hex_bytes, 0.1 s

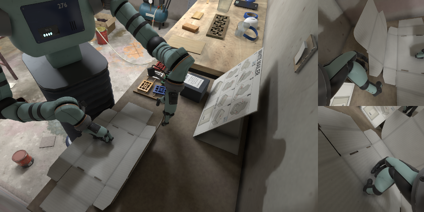R -193 669 389, 1 100 0, 96 -1 -28, 9, tips 12 23 86, 15 54 87, 5 37 61. L 33 508 411, -36 90 23, -27 -33 90, 41, tips 13 -3 98, 13 -77 100, 5 -37 63. Base. Camera 665, 4 75 66, 100 -6 0

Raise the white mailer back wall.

800800800800800800CA98008008008008008008008008007F980080B8147FE823805800800800800800800800800800800800800
